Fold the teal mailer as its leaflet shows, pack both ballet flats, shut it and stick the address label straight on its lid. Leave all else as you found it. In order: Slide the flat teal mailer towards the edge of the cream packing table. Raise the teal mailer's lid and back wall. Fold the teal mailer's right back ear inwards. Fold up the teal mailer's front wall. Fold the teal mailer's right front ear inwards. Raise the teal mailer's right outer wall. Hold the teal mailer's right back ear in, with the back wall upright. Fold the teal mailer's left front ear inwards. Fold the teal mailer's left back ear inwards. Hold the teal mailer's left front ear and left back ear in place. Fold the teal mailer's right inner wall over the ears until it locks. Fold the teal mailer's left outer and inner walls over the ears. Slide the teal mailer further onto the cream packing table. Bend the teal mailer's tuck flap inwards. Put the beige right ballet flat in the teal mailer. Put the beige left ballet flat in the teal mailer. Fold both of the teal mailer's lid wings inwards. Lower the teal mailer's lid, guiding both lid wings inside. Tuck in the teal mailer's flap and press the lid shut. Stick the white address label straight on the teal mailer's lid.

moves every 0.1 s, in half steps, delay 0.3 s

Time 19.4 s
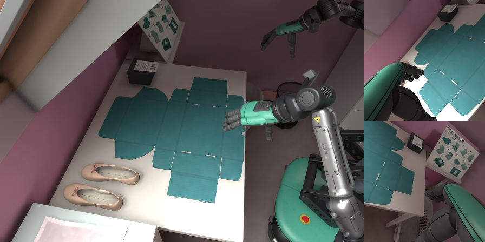C552 R596648453500600500412500548096t515488623i521606624m504606625r487607622l472604602e681631490 L548640349501600500588499452096t515512623i521394624m504394625r488393622l472396602e593637269

hold
Lt507496501i500497499m500499500
Lt537473501i501491496m500491499r500496499
Lt557443487i503475486m500478495r498487495l497496497
Lt549419466i505470479m500462483r496472485l494491493
Lt509414454i504473478m500465480r496470480l490484486
Lt485441465i503485485m500479484l491484485
Lt479471484m500492492r498490491l494490489
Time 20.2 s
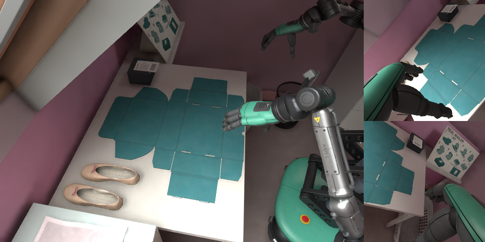C552 R596648453500600500412500548096t515488623i521606624m504606625r487607622l472604602e681631490 L548640349501600500588499452088t554486623i522384620m504383624r487388620l471395602e593637269

Lt487490496m501497497r499495495
Lt492496499l499497496
Rt507504501i500503499m500501500 Lt495497498m500498497l499497497
Rt537527501i501509496m500509499r500504499 Lt500499499m500499498
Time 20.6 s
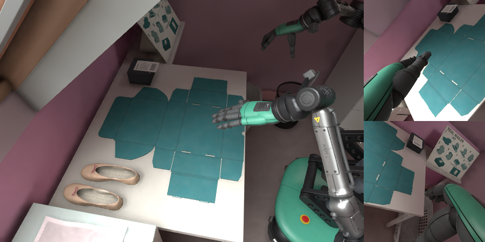C552 R596648453500600500412500548096t515488623i521606624m504606625r487607622l472604602e681631490 L548640349501600500588499452031t563401577i526360602m504349606r483357600l461380589e593637269

Rt557557487i503525486m500522495r499513495l497504497 Lt499499499m500501500l499498497
Rt549581466i505530479m500538483r497528485l494509493 Ll499498497
Rt509585453i504527478m500534480r496530480l490516486 Ll500500499
Rt485559465i503515485m501521484l491516485 Lm500499500
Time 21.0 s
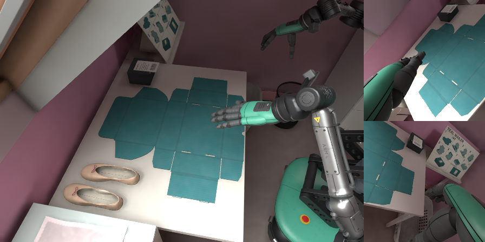C552 R596648453500600500412500548096t529495625i521609623m504609625r487608621l472604602e681631490 L548640349501600500588499452028t556396575i526360601m504346602r482355597l460378586e593637269

Rt480530482i501505495m501508492r498509492l495507493
Ri501503497m500501499l498502497
Rt493498506i501494506m500470519r500488510l499498501
Rt491489513i502482514m500415516r503439521l502475513 Lm500500499
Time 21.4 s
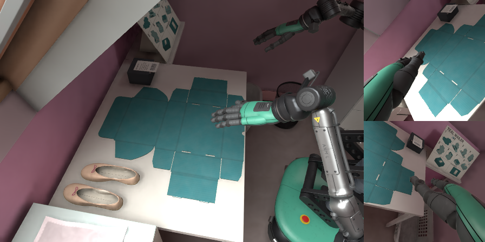C552 R596648453500600500412500548044t574584586i526637604m504648607r484638604l464615594e681631490 L548640349501600500588499452027t556396574i526360601m504347602r482355597l460377585e593637269

Rt484482516i502474517m501395473r506402492l511434504
Rt478482512i502479512m501427444r506416449l516424470 Lm500501500
Rt483488505i501489505r503460440l511452450 Li500497496
Rt492497499i500495502l506488462
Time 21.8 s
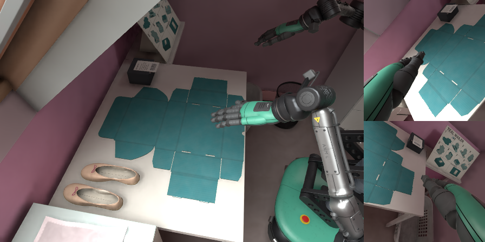C552 R596648453500600500412500548010t555597583i527632609m504612625r484620615l462611597e681631490 L548640349501600500588499452028t556396574i526360601m504346602r482355597l460377585e593637269

Rt498497500m500500493l502501485 Lm500499500
Rt500498501m500501494r500501498l501501495
R501492498 L503492499
R503474499e493504491 L503474499e504478500
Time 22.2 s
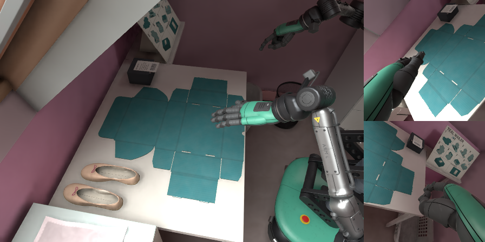C552 R596648453500600500412500548000t533580594i529611621m505539570r490537561l477537559e681631490 L548640349501600500588499452027t556396574i526360601m504347602r482355597l460377585e593637269

R503456499501500503500e495500482 L503456499501500503500e510458498
R503446499e496486479 L503446497e508452501
R503448497e492484479 L503450497e503458508
R498456499e493482480 L497456501e503460508
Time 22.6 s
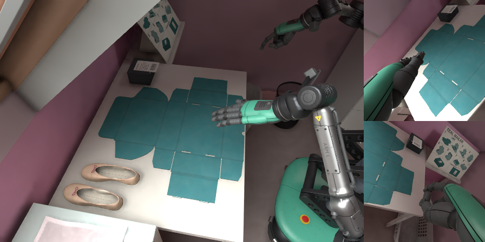C552 R596645453500600500412500548000t533579595i529610621m505540564r490538559l478538554e680631489 L548637349501600500588499452028t556396574i526360601m504346602r482355597l460377585e593635270

R497466501e498484480 L497464503e505462504
R497474501e500488480 L497474501499500497500e508466501
R497488501501500498500e500498480 L499488502e509474500
Re499508487 Le507490499
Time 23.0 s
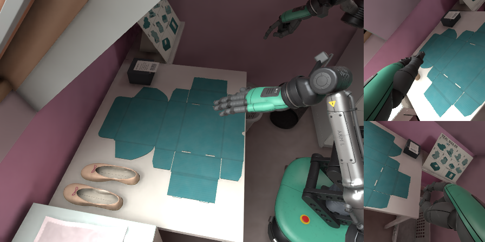C552 R596634453499600501412499548000t533579595i529610621m505540564r490538559l478538554e679627485 L549626349500600500588500452028t556396574i526360601m504346602r482355597l460377585e594625271

L498502499
hold
hold
hold
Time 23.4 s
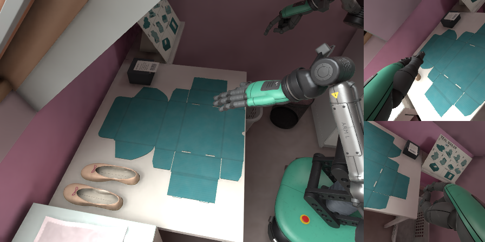C552 R596631453500600501412500548000t533579595i529610621m505540564r490538559l478538554e679626481 L548622349501600500588499452028t556396574i526360601m504346602r482355597l460377585e596620271

B501499503
B502498510
B505496521
B508493531
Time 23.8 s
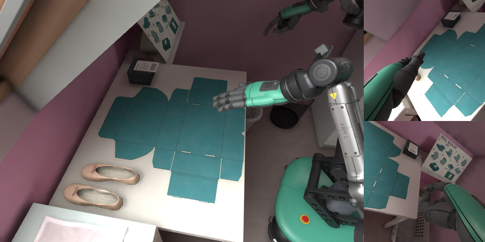C552 R596631453500600501412500548000t533579595i529610621m505540564r490538559l478538554e678627481 L548623349501600500588499452028t556396574i526360601m504346602r482355597l460377585e595620271

R499500502498500499500 B511491541
B513490550
B515488558
B517486564
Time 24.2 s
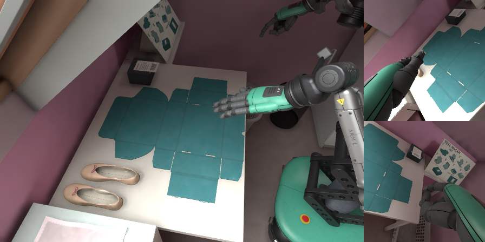C552 R590631450500600501410500543000t533579595i529610621m505540564r490538559l478538554e670627482 L548622343501600500590499457028t556396574i526360601m504346602r482355597l460377585e600620268

B519486570
L499500502 B520485574
B520484577
B521484579
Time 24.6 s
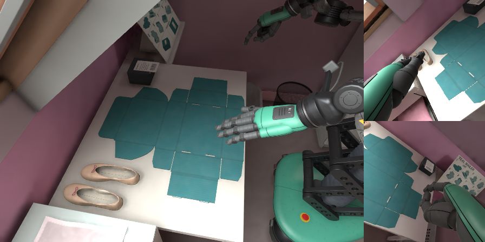C552 R572631440500600500404500527000t533579595i529610621m505540564r490538559l478538554e646627485 L549622327501600500596499473028t556396574i526360601m504346602r482355597l460377585e613620262

B521484580
B521484578
B520485575
B519486571
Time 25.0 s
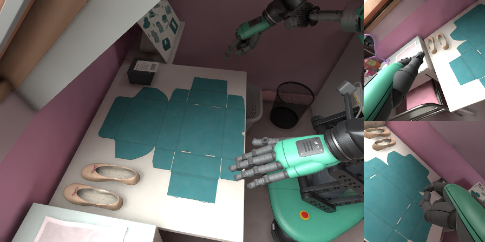C552 R552631421500600500400500504000t533579595i529610621m505540564r490538559l478538554e613627482 L555623306501600500600499496028t556396574i526360601m504346602r482355597l460377585e633620258

B517487566
B516488560
R503498499 B514489552
B511491544
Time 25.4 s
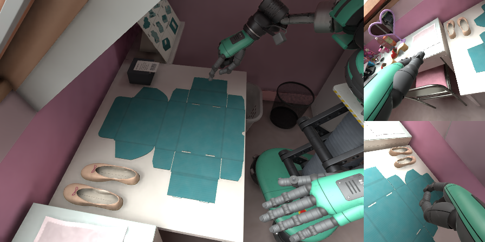C552 R536631398500600500402500481000t533579595i529610621m505540564r490538559l478538554e582627472 L566623288501600501598499519028t556396574i526360601m504346602r482355597l460377585e653620258

B508493534
B506495524
B504497514
hold
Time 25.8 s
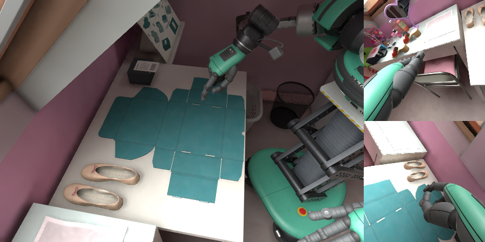C552 R528631380500600500406500465000t533579595i529610621m505540564r490538559l478538554e562627460 L576623276501600501594499535028t556396574i526360601m504346602r482355597l460377585e667620261

hold
hold
hold
hold
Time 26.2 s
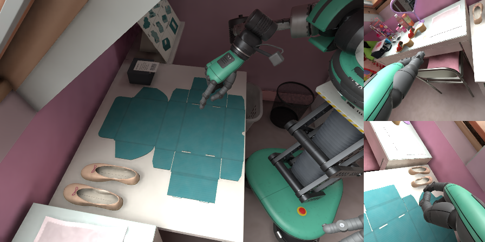C552 R527631374500600500408500460000t533579595i529610621m505540564r490538559l478538554e556627456 L580623272501600501592499540028t556396574i526360601m504346602r482355597l460377585e671620262

hold
R499500502
R498504504499500497500
R495508507498500495500e507512505
R490514513496500494500e510522507
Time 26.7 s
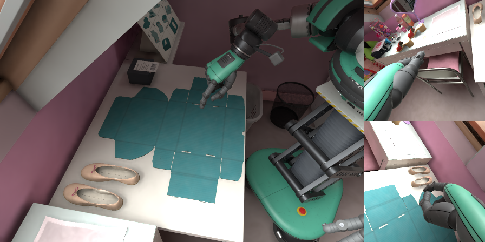C552 R527631374500600500408500461000t533579595i529610621m505540564r490538559l478538554e557627456 L580623273501600501592499540028t556396574i526360601m504346602r482355597l460377585e671620262

R488522519497500492500e517528512
R483530523496500489500e521532516
R480534531494500489500e526534520
R478542541492502488500e531540524
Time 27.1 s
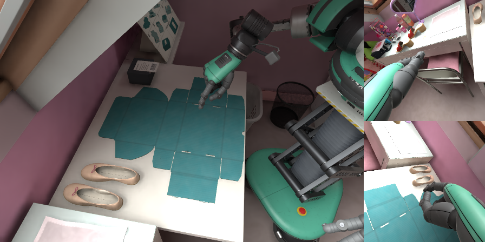C552 R526632376503600499408502460000t533579595i529610621m505540564r490538559l478538554e558629458 L580623273501600501592499540028t556396574i526360601m504346602r482355597l460377585e671620262

R476546551492504488500e538542527
R475552559495504487500e544540530
R475558568495504487500e548538534
R477564579496506489500e553536538
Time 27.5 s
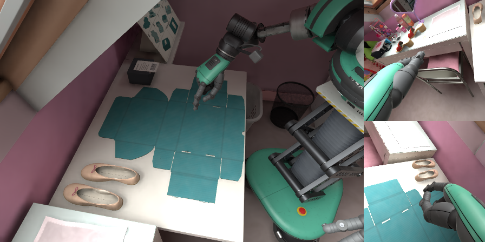C552 R522640383512599494409509461000t533579595i529610621m505540564r490538559l478538554e564637462 L580623273501600501592499540028t556396574i526360601m504346602r482355597l460377585e671620262

R479566589498508490500e559534541
R483566599500510491500e561526540
R488566608501510492500e564520543
R494564615502510494500e566512544
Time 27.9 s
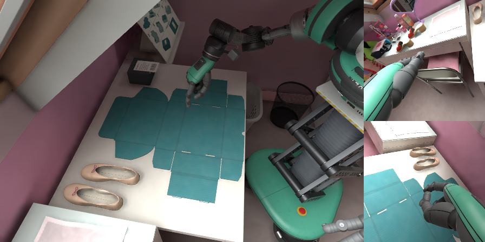C552 R517653397521597489408516463000t533579595i529610621m505540564r490538559l478538554e574646469 L580623273501600501592499540028t556396574i526360601m504346602r482355597l460377585e671620262

R499560619506512496500e565506541
R504554622508510497500e563498540
R509548621510510498500e559492539
R512538618512508498500e554488536
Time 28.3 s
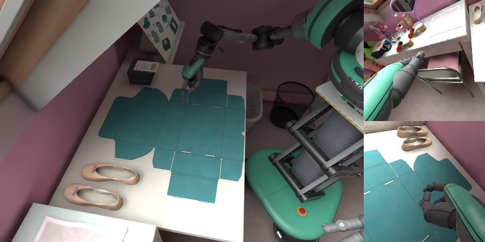C552 R515668421526596487407521470000t533579595i529610621m505540564r490538559l478538554e588650479 L580623273501600501592499539028t556396574i526360601m504346602r482355597l460377585e671620262

R514530613513508499500e548484534
R516522603513506501500e546482531
R517514592513504501500e539480526
R517508581513504501500e532480522
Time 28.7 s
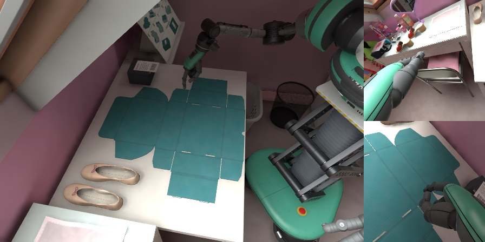C552 R516678448527596491405524478000t533579595i529610621m505540564r490538559l478538554e602649487 L580623273501600501592499540028t556396574i526360601m504346602r482355597l460377585e671620262

R514504569511504500500e526480520
R512502553509502500500e520484515
R508500538506500501500e513488510
R505500524504500500500
